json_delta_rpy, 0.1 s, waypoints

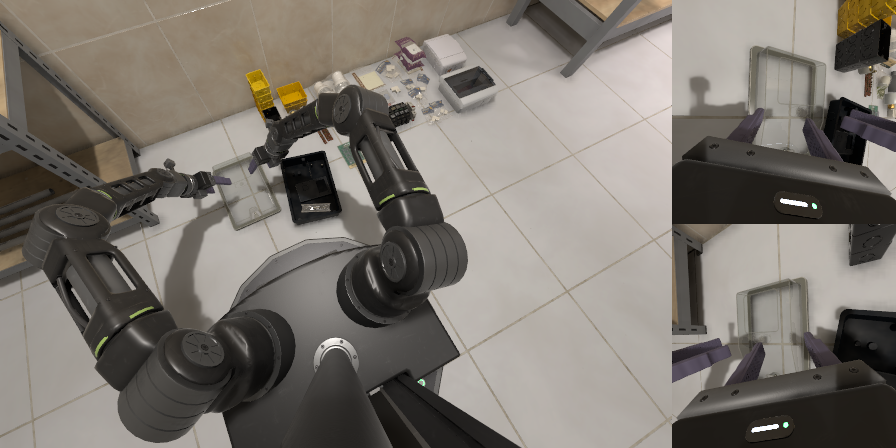R 665 -27 142, 30 42 -86, 18 -91 -38, 68. L 659 139 138, 29 -42 -86, -17 -91 38, 68. Camera 23 -24 1037, 32 -16 -93, -44 -90 0

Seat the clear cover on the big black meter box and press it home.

{"right": {"position": {"x": 14.2, "y": 23.0, "z": -14.0}, "rotation": {"roll": 2.6, "pitch": -2.5, "yaw": 0.4}}, "left": {"position": {"x": 18.9, "y": 4.0, "z": -9.9}, "rotation": {"roll": -2.2, "pitch": -2.2, "yaw": -0.5}}}
